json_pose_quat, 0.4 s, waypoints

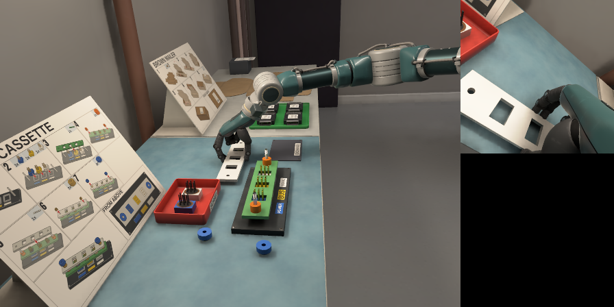R 696 -365 871, 0 0 -100, 100 -7 0, 50, tips 15 14 124, 24 79 125, 6 79 125, -10 40 61, -21 40 55. Base. Camera 542 588 1325, 16 -90 -42, -99 -13 -9
{"arm": {"position": [0.696, -0.365, 0.871], "rotation": [0.000, 0.731, 0.683, -0.002], "gripper": 0.050, "thumb": [0.015, 0.014, 0.124], "index": [0.024, 0.079, 0.125], "middle": [0.006, 0.079, 0.125], "ring": [-0.010, 0.040, 0.061], "little": [-0.021, 0.040, 0.055]}, "base": [0.000, 0.000, 0.000]}

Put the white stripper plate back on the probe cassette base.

{"arm": {"position": [0.696, -0.364, 0.911], "gripper": 0.036, "thumb": [0.017, 0.041, 0.119], "index": [0.023, 0.065, 0.123], "middle": [0.006, 0.066, 0.122], "ring": [-0.010, 0.041, 0.058], "little": [-0.020, 0.040, 0.054]}}
